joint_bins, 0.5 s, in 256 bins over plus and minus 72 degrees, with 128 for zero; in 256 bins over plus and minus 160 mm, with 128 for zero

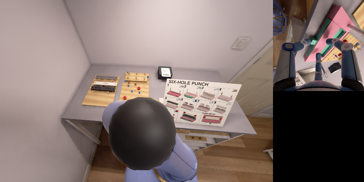R joints -96 22 -38 141 -52 13 113, 311 256 43, 45 0 -89, 89 -1 45, 49, tips 0 -32 147, 28 16 147, -28 16 147. Torso joints 595. Base. Head 5 52. Camera 15 158 702, 62 5 -78, 8 -100 0

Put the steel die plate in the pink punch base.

178 120 156 111 168 140 60 152 128 115 128 138 134 128 118 133 128 128 128 128 128 128 128
